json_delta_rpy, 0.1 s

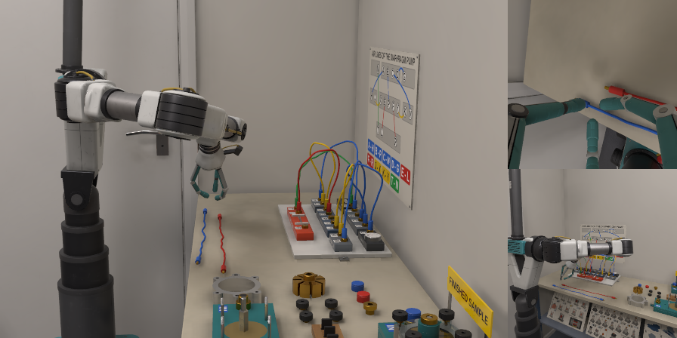R 385 31 82, 5 59 -81, -35 -75 -57, 22, tips 0 -17 200, 15 9 199, -15 9 200. Base. Camera 350 -1933 583, 8 97 -21, 100 -8 0

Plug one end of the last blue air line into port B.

{"arm": {"position": {"x": -6.2, "y": 3.7, "z": -4.8}, "rotation": {"roll": 1.0, "pitch": -2.2, "yaw": 3.3}, "grip": 0.13}}
